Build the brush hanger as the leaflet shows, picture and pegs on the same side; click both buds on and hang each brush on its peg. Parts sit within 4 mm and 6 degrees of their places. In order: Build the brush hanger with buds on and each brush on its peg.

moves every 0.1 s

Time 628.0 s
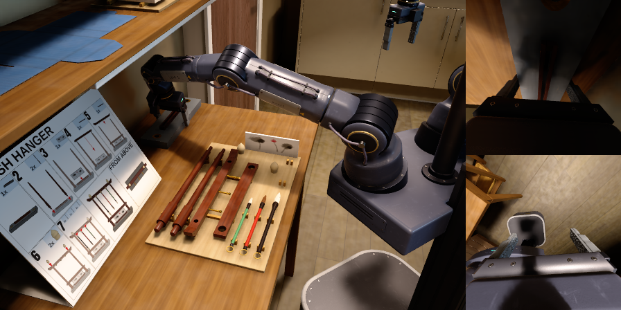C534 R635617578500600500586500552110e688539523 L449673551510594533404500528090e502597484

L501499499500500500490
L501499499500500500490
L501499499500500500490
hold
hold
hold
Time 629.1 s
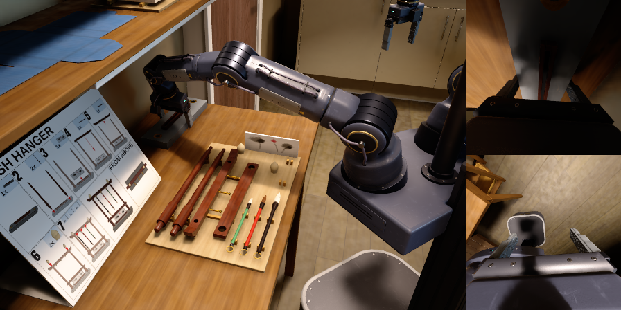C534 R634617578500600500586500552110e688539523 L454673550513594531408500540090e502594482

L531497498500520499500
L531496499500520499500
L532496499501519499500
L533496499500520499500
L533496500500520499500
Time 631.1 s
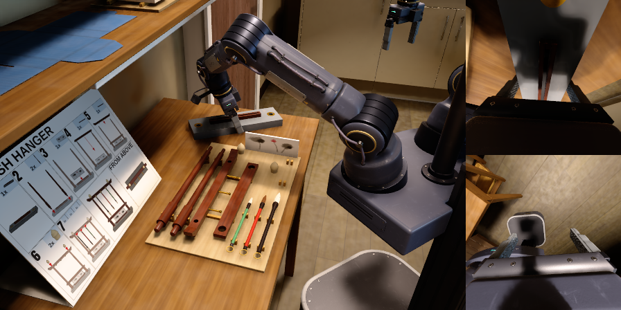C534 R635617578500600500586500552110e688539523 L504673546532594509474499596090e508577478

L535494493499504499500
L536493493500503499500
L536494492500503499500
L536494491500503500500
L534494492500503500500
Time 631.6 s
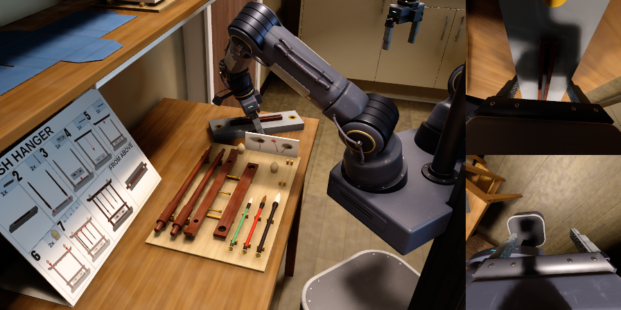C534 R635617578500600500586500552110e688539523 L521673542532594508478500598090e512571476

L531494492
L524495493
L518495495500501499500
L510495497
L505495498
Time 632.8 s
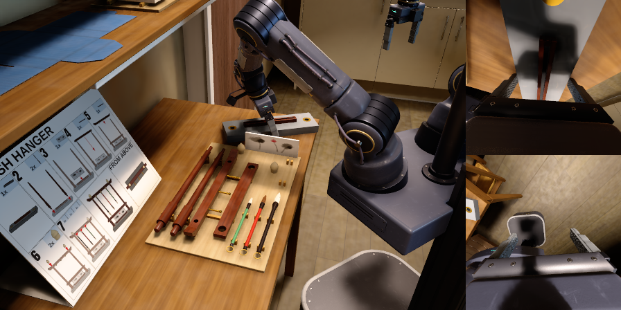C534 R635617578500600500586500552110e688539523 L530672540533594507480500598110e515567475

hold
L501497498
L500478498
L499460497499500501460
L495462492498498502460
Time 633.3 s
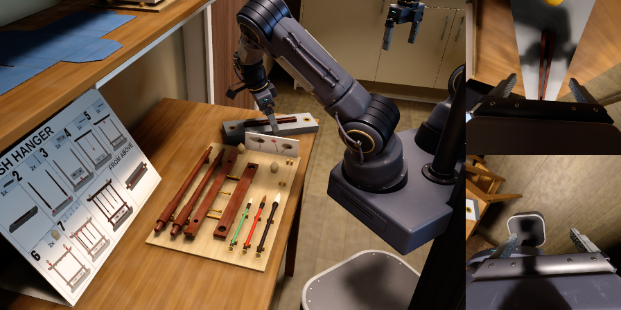C534 R635617578500600500586500552110e687539523 L530664539533594507480500598110e518563472

L491474485497496504460
L482484474494493506500
L474486465491491509460
L470488460489489511460
L470489458489488512460
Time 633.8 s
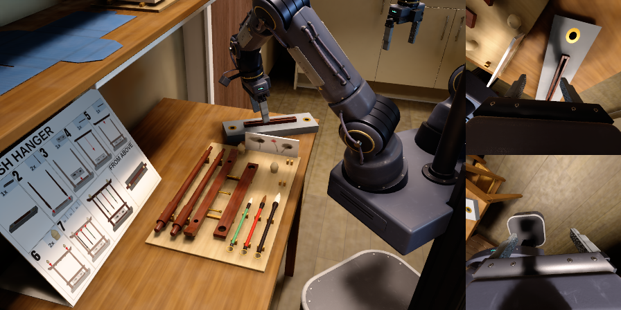C534 R635617578500600500586500552110e687539524 L520654526520598499466508594065e525553464

L471492458490489511461
L471494458490489511500
L472498458490489512500
L473501457490488512500
L473503456490489512500
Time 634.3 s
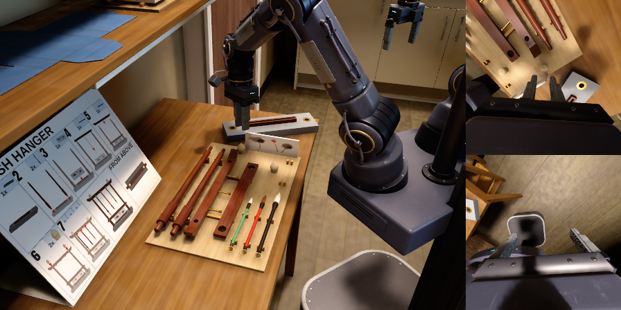C534 R635617578500600500586500552110e687539524 L505652504502599484445515583026e532548457

L473503457490489512500
L473503458490489512500
L474502458490489511500
L473501457490488511500
L473500457489488512500
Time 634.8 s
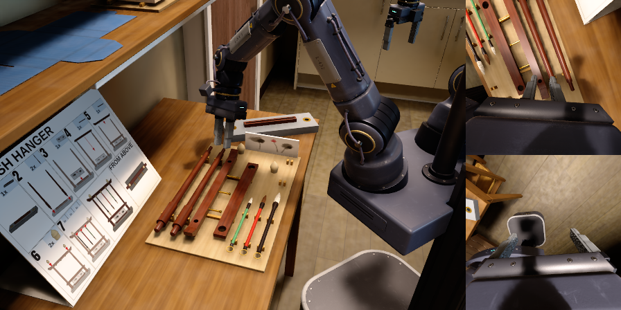C534 R635617578500600500586500552110e687539524 L491654483488593466427515567026e533547455

L473500458489489512500
L474500459490489511500
L473499458490489511500e490506501
L473498458489489511500e489508502
L474498459489489511500
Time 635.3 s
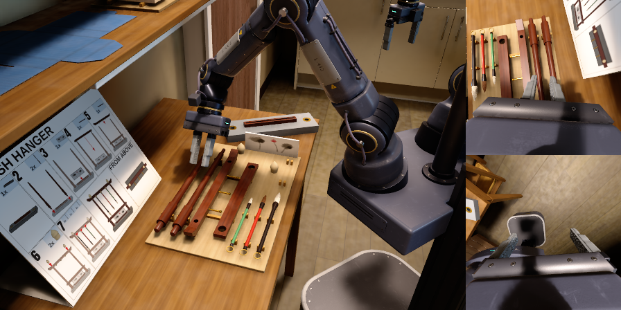C534 R635617578500600500586500552110e687539524 L476654461479581446413510548026e529550456

L474499458489488511500
L474500459490489511500
L477502462491490510500
L485507475494494507500
L494512490497498503500
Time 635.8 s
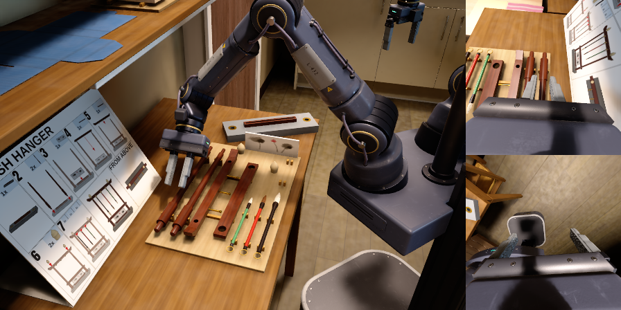C534 R635617578500600500586500552110e687540524 L464655442478568430405501530026e522556460

L500509499499500501500
hold
hold
hold
L501508500
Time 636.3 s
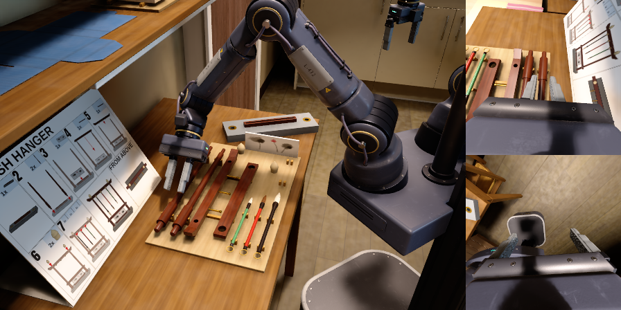C534 R635617578500600500586500552110e687540523 L464658442477567429405500530026e520557461

L502517500
L502522500
L501519499
L501514499
L501508499
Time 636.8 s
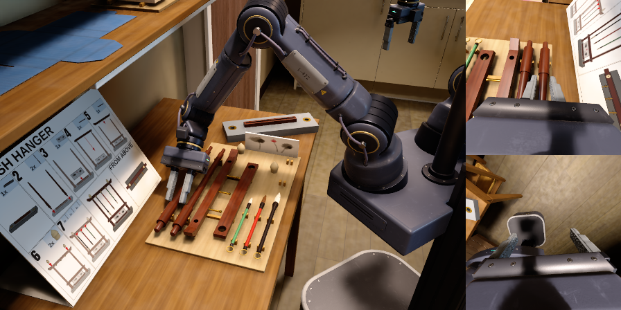C534 R635617578500600500586500552110e687540524 L464667442478567429405500530026e516563464

hold
hold
hold
L501499500501500500474
hold
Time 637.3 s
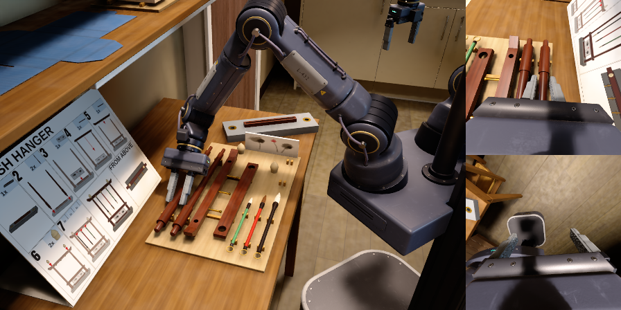C534 R635617578500600500586500552110e687540523 L464668442478567429405500530026e515563464

hold
hold
hold
hold
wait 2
L501487500
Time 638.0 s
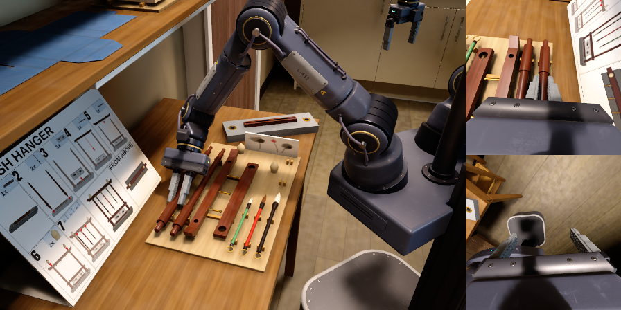C534 R635617578500600500586500552110e687540524 L464668442478567429405500530017e515563464

L501475500
L503471502
L508474507502500498500
L519477520506501495500
L531479534509502492500
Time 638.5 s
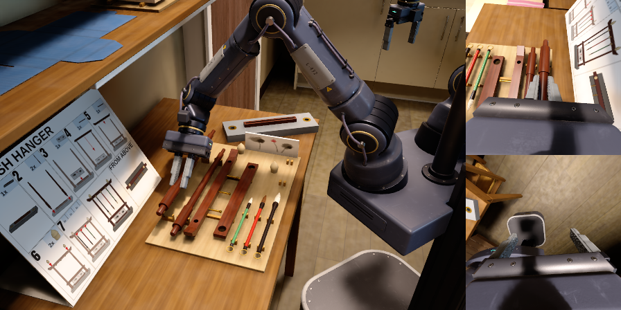C534 R635617578500600500586500552110e687540524 L468656446479571432405502531017e523554460

L539481540511502491500
L540482543512502490500
L540483542513502489500
L541482543514502489500
L541482543514502489500
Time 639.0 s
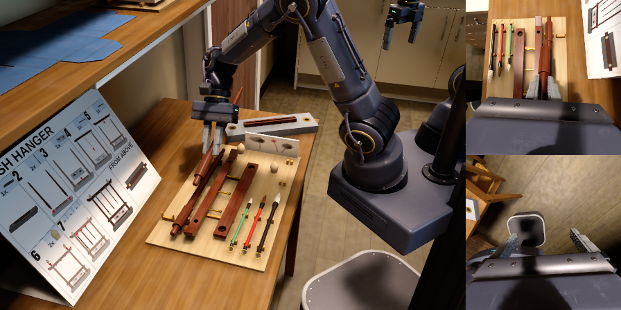C534 R635617578500600500586500552110e687540524 L487646468490586450408511537017e535546454

L542481544514502489500
L541482542515503489500
L542482544516503489500
L542483544517503489500
L541484544517504489500
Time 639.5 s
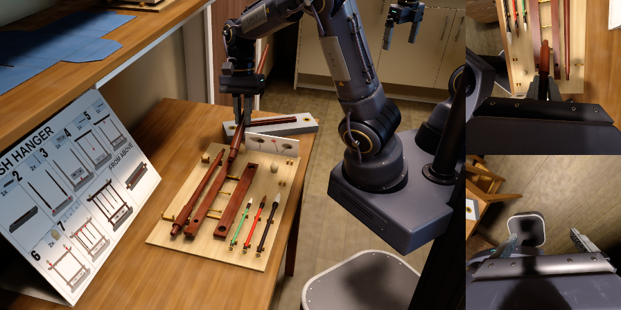C534 R635617578500600500586500552110e687540524 L509637490505597474412517545017e543542448

L541484544518504489500
L541485543518504490500
L540486541518503490500
L540488542518504490500
L539491541517504490500
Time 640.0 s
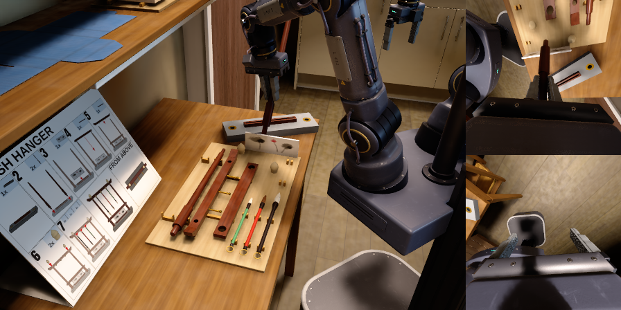C534 R635617578500600500586500552110e687540524 L529630512522598504419516557017e547541445

L539494542518504490500
L537498540518504491500
L537503540519504491500
L537509539519504491500
L536513539519504492500
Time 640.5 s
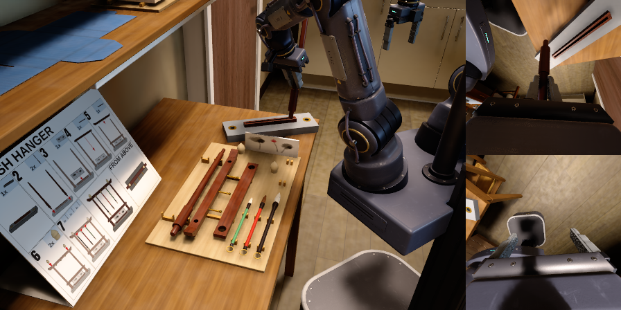C534 R635617578500600500586500552110e687540524 L549631533538587531426509567017e544542449

L535516537518504492500e476510520
L531517533516504493500
L520518522511502495500
L508515509505501498500
L502509501
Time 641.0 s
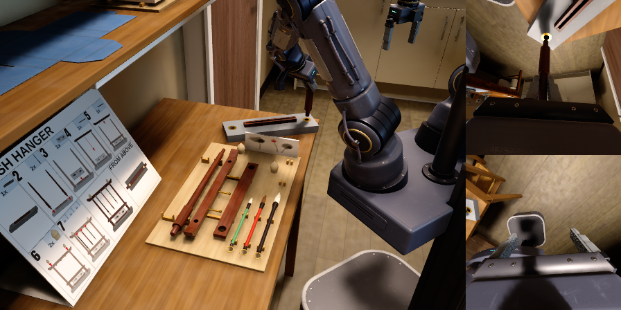C534 R635617578500600500586500552110e687539524 L561639547548575546431500572017e534547458

L501504499
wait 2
L500499499
hold
L499499499
hold
